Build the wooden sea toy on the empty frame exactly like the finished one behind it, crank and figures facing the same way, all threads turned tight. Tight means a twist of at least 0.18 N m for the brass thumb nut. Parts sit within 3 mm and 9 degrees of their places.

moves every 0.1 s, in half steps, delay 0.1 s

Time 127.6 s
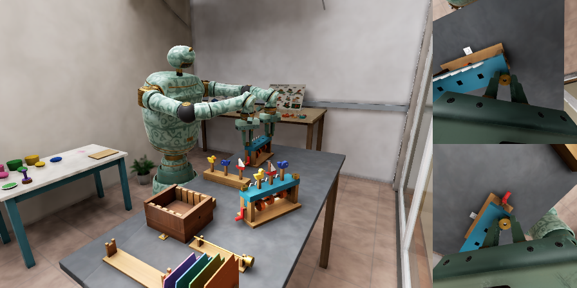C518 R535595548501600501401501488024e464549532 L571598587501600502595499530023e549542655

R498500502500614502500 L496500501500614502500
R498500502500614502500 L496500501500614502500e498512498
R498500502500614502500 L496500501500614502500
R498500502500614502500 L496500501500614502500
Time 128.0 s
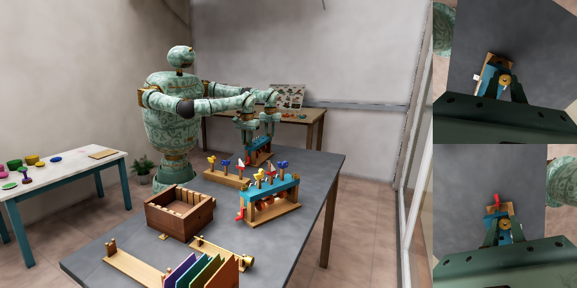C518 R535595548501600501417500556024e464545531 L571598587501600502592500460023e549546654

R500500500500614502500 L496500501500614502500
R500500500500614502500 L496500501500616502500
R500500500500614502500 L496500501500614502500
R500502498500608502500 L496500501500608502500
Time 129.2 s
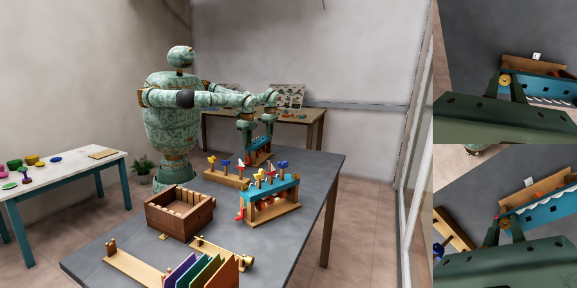C518 R535595549500600502577498564024e465534531 L572598587501600501436502424023e547554653

R499502496498548500500 L494500503500548502500
R497502494498548500500 L494500503502550502500
R497502494498548500500 L496500503502550502500
R497502494498550500500 L496500503500548502500
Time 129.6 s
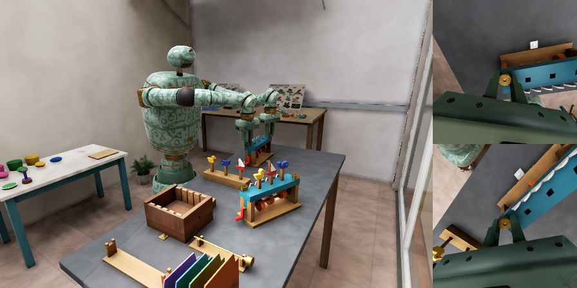C518 R535595549501600503593499538023e465532531 L572598587501600501415502447023e546555652

R497502494498550502500 L496500503500548502500
R497502494498548502500 L496500503500546502500
R497502494498538500500 L496500503502536502500
R497502494498526500500 L496500503502526502500
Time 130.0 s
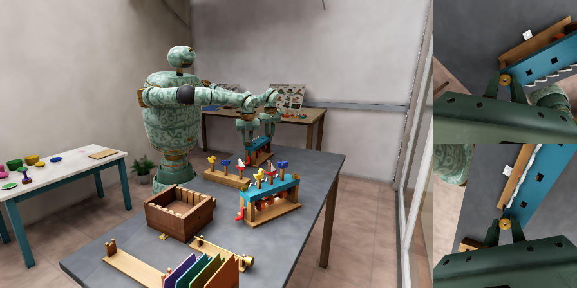C518 R535595549501600503600499501024e465530532 L572598587501600501402501481023e545557652

R498498500500488500500 L498498500500490500500
hold
hold
hold
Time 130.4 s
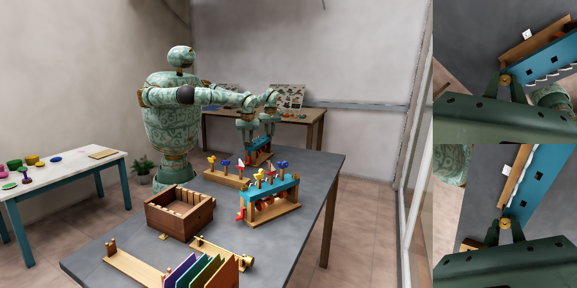C518 R535595548501600503600499502024e465530532 L572598587501600501402501480023e545557652

hold
L498498500500512500500
L498498500500526500500
L498498500500536500500
L498498500500536500500
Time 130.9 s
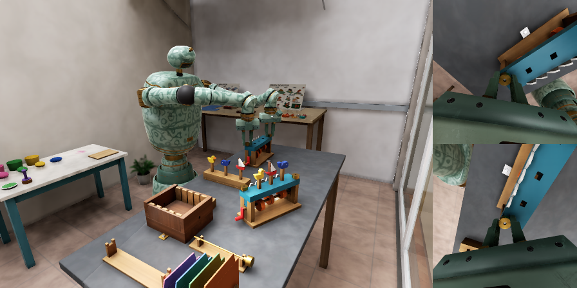C518 R535595548501600503600499503023e465530532 L572598587501600501400501491023e545557652

R498498500500500500500 L498498500500492500500
L498498502500478500500
L498498502
hold
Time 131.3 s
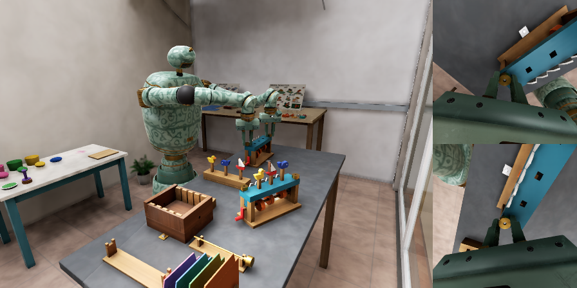C518 R535595548501600503600499503023e465530532 L572598587501600501400501491023e545557651

hold
R498498500500500500517 L498498502500498500517
hold
hold
hold
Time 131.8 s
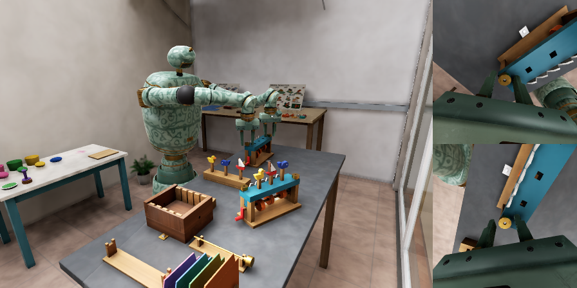C518 R535595548501600503600499503040e465530532 L571597587501600501400501491040e545557652

R500496502 L500496500
R500484502 L500484500
R498470500 L498470500
R498456500 L498456502
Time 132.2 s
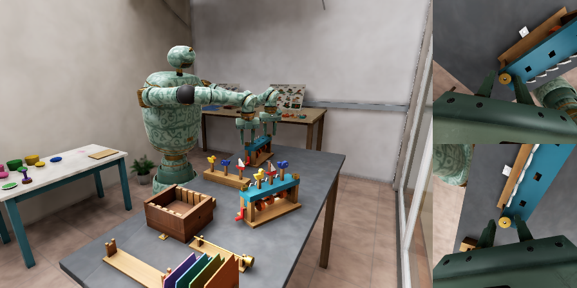C518 R535594548501600503600499503040e465529532 L572596587501600501400501490040e545556652

R495448495500498500500 L499446504498498498500
R483440480502490502500 L504434516493490495500
R468446460507478503500 L508434527489482494500
R455470442510470502500 L512454537484476490500
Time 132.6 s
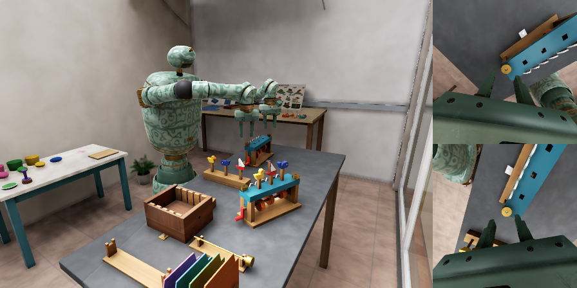C518 R533582546500600504600500508040e463524531 L572584589503600498401503485040e548550654

R448498433513464504500 L514478542482472487500
R445510429511462504500 L517492546480470487500
R445510429511462504500 L517492548480470487500
R443510430511464506500 L517490548480470487500
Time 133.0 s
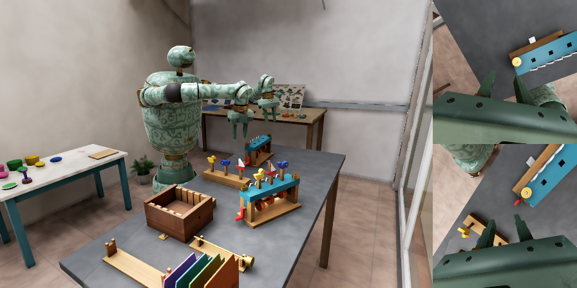C518 R524581533497599511595500530040e453525522 L575579596513598488406509468040e552551668

R443510428511464506500 L517490548480470487500
R443510428509462507500 L517490546480470487500
R443510428509462509500 L517490548480470487500
R442508426509462509500 L517490548480470487500
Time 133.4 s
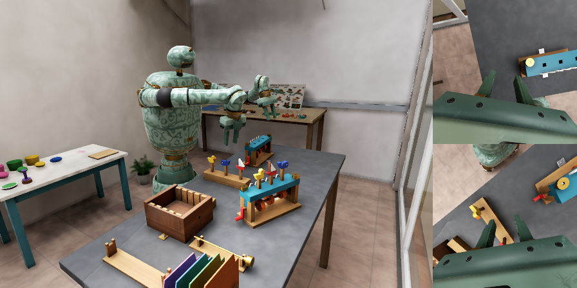C518 R510584517489598517582500557040e446530516 L579577607529593476418511445040e553555683

R443508428509462509500 L518490550480470487500
R442508426507462509500 L518490550480470487500
R442508426506462511500 L518488550480470485500
R442508426506462511500 L518488550482470485500e484512555
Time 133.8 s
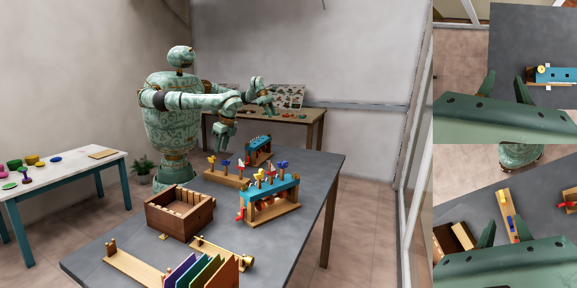C518 R498586501478596519563500577040e442533514 L583575618543585470433509427040e551557697

R442508426506462511488 L520488550480470487500
R441508428504462512500 L520490550480470487500
R437506433502462512500 L517490548482472487500
R430502440502464512500 L512490539486478490500
